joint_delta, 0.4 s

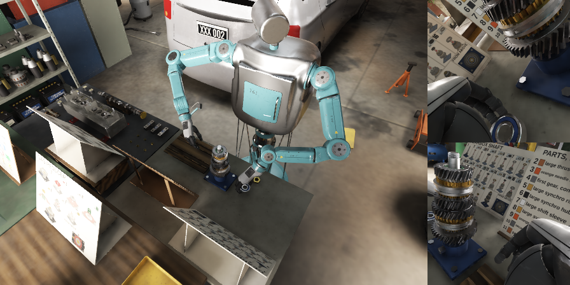R joints 47 71 -70 118 73 -28 32, 402 -200 132, -17 47 -86, 94 34 0, 28, tips 15 17 125, 15 76 126, 6 43 74. L joints 44 37 -71 106 21 -59 48, 454 106 41, 0 0 -100, -91 40 0, 44, tips 16 -17 124, 25 -76 126, 6 -76 125. Torso joints 348. Base. Camera 1075 396 1105, -54 -40 -74, -56 83 -4

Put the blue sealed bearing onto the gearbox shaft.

R500501500501500500501501t500500500i500500500m500500500 L582508528608582365515485t502474494i498514498m500513497 B500500500
